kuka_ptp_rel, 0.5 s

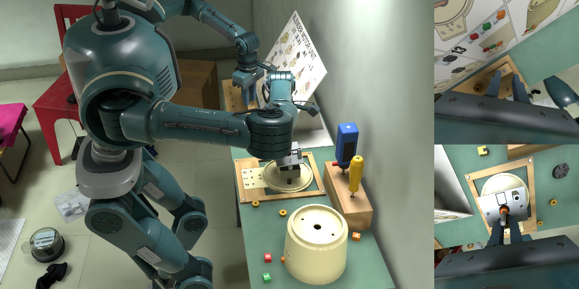R joints 92 27 -105 106 -92 76 -101, 412 -71 908, 0 0 -100, -1 -100 0, 13. L joints 66 64 -87 118 72 -79 10, 373 268 852, 0 1 -100, -72 -69 0, 25. Torso joints 409. Base. Camera 217 -1039 1734, 2 78 -63, 99 -8 -7

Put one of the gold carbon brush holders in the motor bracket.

R: PTP_REL {A1 -0.18, A2 0.09, A3 -0.11, A4 -0.17, A5 0.01, A6 -0.04, A7 -0.26}
R: GRIP(0.0)
